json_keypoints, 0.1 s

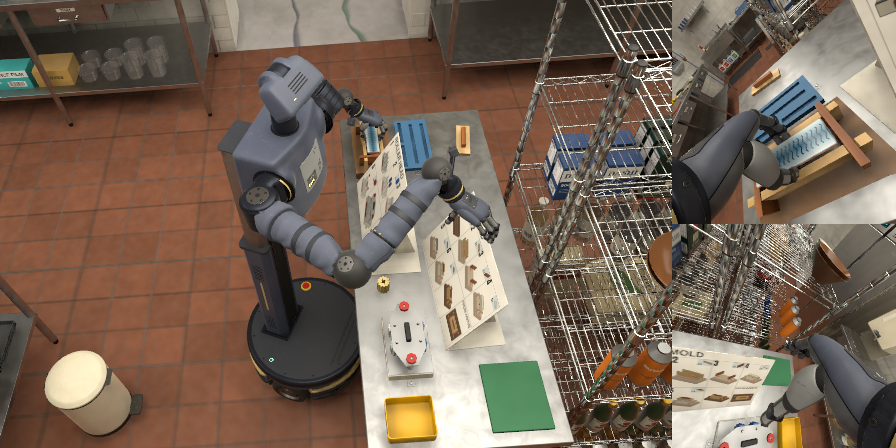R 607 -85 488, 0 0 -100, 100 0 0, 96, tips 15 -12 123, 21 106 124, 4 106 125, -13 107 122, -28 104 102. L 130 529 94, 0 0 -100, -91 -41 0, 43, tips 14 -16 124, 24 -74 125, 6 -74 125, -10 -43 56, -22 -42 51. Base. Camera 666 -1075 1758, -25 55 -79, 93 35 -5
{"right": {"points": [607.2, -84.9, 607.7, 549.1, -84.9, 487.7, 665.1, -85.0, 487.7], "thumb": [15.0, -12.0, 123.1], "index": [21.1, 105.7, 124.2], "middle": [4.0, 106.3, 125.3], "ring": [-12.5, 106.7, 121.6], "little": [-28.1, 104.4, 102.2]}, "left": {"points": [130.2, 528.5, 214.5, 101.3, 516.0, 94.5, 158.8, 541.6, 94.5], "thumb": [14.2, -15.9, 124.4], "index": [23.9, -73.7, 125.2], "middle": [5.9, -73.9, 125.1], "ring": [-10.3, -42.7, 56.0], "little": [-22.2, -41.9, 51.0]}, "base": [0.0, 0.0, 0.000]}

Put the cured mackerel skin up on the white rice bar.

{"right": {"points": [607.4, -84.6, 607.6, 549.4, -84.6, 487.6, 665.4, -84.6, 487.6]}, "left": {"points": [130.1, 528.5, 214.6, 107.9, 518.9, 94.6, 152.4, 538.7, 94.6], "thumb": [14.2, -18.9, 124.3], "index": [23.9, -72.7, 125.2], "middle": [5.9, -71.9, 125.1], "ring": [-10.6, -42.2, 55.8], "little": [-21.8, -42.0, 51.0]}, "base": [-0.1, 0.0, 0.000]}
